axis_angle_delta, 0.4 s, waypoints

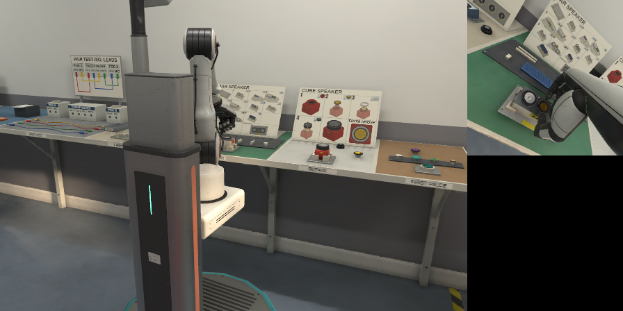R 508 196 56, 3 0 -100, 99 10 3, 25, tips 24 33 155, 24 96 157, 9 62 97, -14 58 86, -31 57 78. Base. Camera -1022 -699 493, 85 45 -29, 47 -88 0

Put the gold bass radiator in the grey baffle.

position: 0.3 0.1 0.3; gripper: 2.9; thumb: 0.0 -0.1 -0.1; index: -0.1 0.5 0.0; middle: -0.1 0.0 0.7; ring: 0.0 -0.1 0.7; little: 0.1 -0.1 0.6
base: 0.0 0.0 0.0
